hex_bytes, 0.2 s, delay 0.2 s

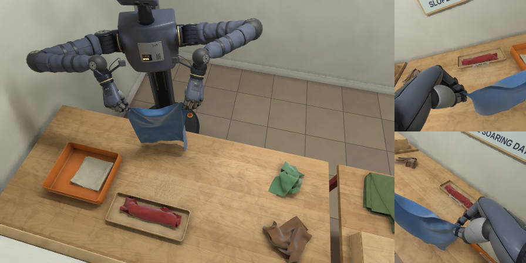R -323 885 681, 35 94 4, 10 0 -99, 0, tips 15 39 125, 17 53 126, 6 45 63, -10 43 56, -22 42 51. L -64 873 685, -32 95 -2, -5 0 100, 0, tips 15 -44 125, 21 -53 126, 4 -49 126, -13 -47 121, -28 -48 110. Base. Camera 1219, -1 85 53, 100 1 0

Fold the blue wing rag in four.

7FE7F67FC7FE7EB817FFE8008008008008008008008008008008008008008008007FE7FE8117FA7FF813FFF800800800800800800800800800800800800800800800800800800
